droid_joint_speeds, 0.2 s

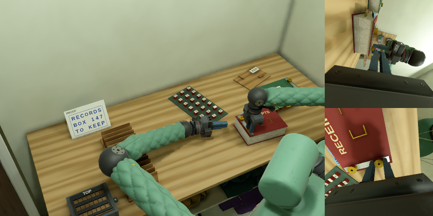R joints 42 90 -39 138 -88 92 165, 474 -441 92, 0 0 -100, -89 45 0, 23. L joints 95 6 -115 94 32 44 -38, 569 -362 103, -56 -83 0, 1 0 100, 7. Torso joints 539. Base. Camera -101 680 1388, 52 -49 -70, -68 -73 -1

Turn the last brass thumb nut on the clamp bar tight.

[0.00, 0.00, 0.00, 0.00, 0.00, 0.00, 0.00, 0.65, 0.00, 0.00, 0.00, 0.00, 0.00, 0.00, 0.00, 0.92, 0.000, 0.000, 0.000, 0.00]
